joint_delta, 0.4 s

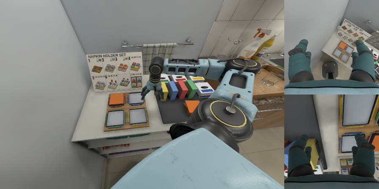R joints 88 91 -96 124 85 -83 -18, 367 -366 133, 2 1 -100, 62 79 1, 112, tips 19 -65 131, 19 65 131, -19 65 131, -19 -66 131. L joints 164 -5 -122 31 -41 101 -56, 445 30 709, 64 -7 -77, -4 -100 6, 112, tips 19 66 131, 19 -66 131, -19 -66 131, -19 66 131. Torso joints 704. Base. Head -41 49. Camera 111 -54 601, 49 -43 -75, -66 -75 0

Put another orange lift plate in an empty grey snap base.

R534745484564502467331500i500500500m500500500r500501500 L500498495496503500497500 B500500500
